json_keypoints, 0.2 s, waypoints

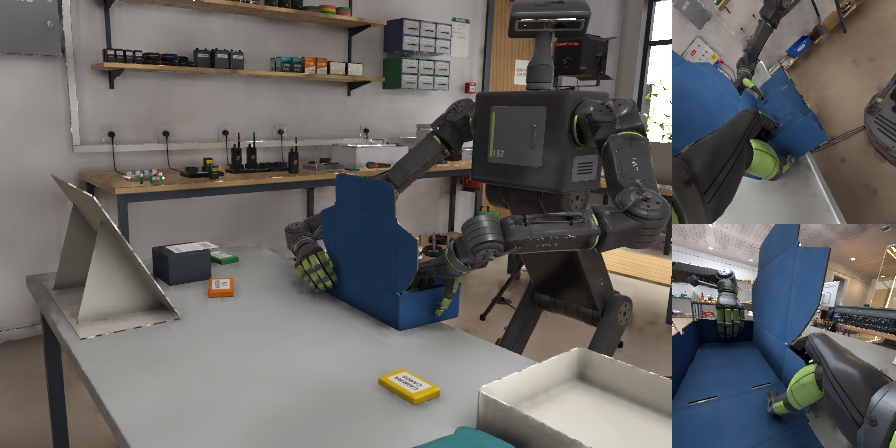R 549 -129 808, -13 73 -67, 64 58 51, 55, tips 18 14 121, 21 84 125, 4 84 125, -12 85 122, -28 87 109. L 486 125 812, -1 -16 -99, 7 98 -16, 8, tips 16 -36 123, 21 -59 125, 4 -60 124, -13 -61 121, -27 -62 109. Base. Camera 1286 893 1202, -57 -80 -20, -81 58 1
{"right": {"points": [565.4, -217.2, 887.9, 525.4, -150.9, 788.8, 573.4, -107.5, 827.0], "thumb": [18.3, 14.3, 121.0], "index": [21.1, 84.4, 125.1], "middle": [3.8, 84.5, 125.4], "ring": [-12.5, 85.1, 121.8], "little": [-27.6, 87.1, 109.2]}, "left": {"points": [488.1, 144.8, 930.4, 487.2, 139.0, 809.7, 485.4, 111.4, 814.3], "thumb": [15.9, -36.4, 122.7], "index": [21.5, -59.2, 124.8], "middle": [4.2, -59.8, 123.9], "ring": [-12.5, -60.6, 120.6], "little": [-27.4, -61.9, 109.0]}, "base": [0.0, 0.0, 0.000]}

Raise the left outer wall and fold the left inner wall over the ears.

{"right": {"points": [561.9, -216.6, 874.2, 520.1, -153.7, 771.7, 573.4, -104.0, 815.9], "thumb": [-5.5, 2.3, 118.0], "index": [22.1, 81.3, 125.1], "middle": [3.8, 84.7, 125.4], "ring": [-12.5, 85.3, 121.8], "little": [-27.6, 87.3, 109.1]}, "left": {"points": [488.6, 143.3, 929.1, 488.1, 143.0, 807.5, 485.5, 104.5, 813.9], "thumb": [15.9, -29.4, 123.7], "index": [21.5, -66.2, 124.8], "middle": [4.2, -66.8, 124.9], "ring": [-12.5, -66.6, 120.7], "little": [-27.4, -69.9, 109.0]}, "base": [0.0, 0.1, 0.000]}
